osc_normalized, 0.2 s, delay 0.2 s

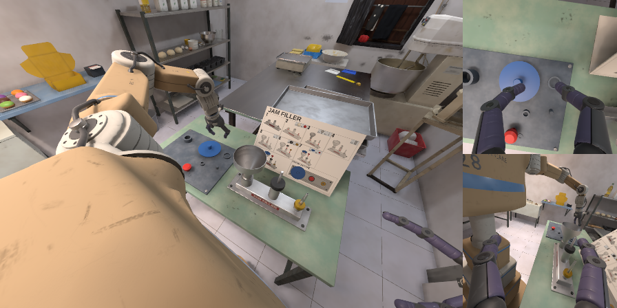R 348 -71 1096, -50 85 -14, 84 52 16, 126, tips 0 -74 146, 0 74 147. L 383 603 925, 26 15 -95, 52 -86 0, 50, tips 0 34 145, 0 -33 146. Base. Head 54 47. Camera 66 66 1436, 41 55 -73, 80 -59 0

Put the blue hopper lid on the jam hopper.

[0.000, 0.000, 0.000, 0.000, 0.000, 0.000, -1.00, 0.000, 0.000, 0.000, 0.000, 0.000, 0.000, -0.061, 0.084, -0.165, 0.002, -0.004, 0.128, 0.20, 0.000, 0.000, 0.000, 0.000, 0.000, 0.000, 0.000, 0.000, 0.000, 0.000, 0.000]
